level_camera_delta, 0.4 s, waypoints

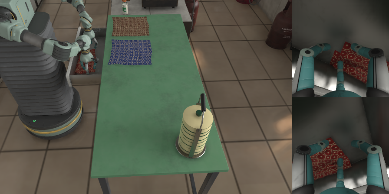R -409 1130 1295, -1 100 -6, -83 -4 -55, 64, tips 0 -42 146, 34 20 147, -34 19 146. L -441 1130 1595, -2 100 5, 92 4 -40, 60, tips 0 39 146, 32 -19 146, -33 -19 147. Base. Camera 1847, 1 74 67, 100 -1 0

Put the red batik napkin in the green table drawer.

R506506504499501500502t500501500i501501500m499501500 L503498493501492500501t500499500i501499500m499500500 B500500500
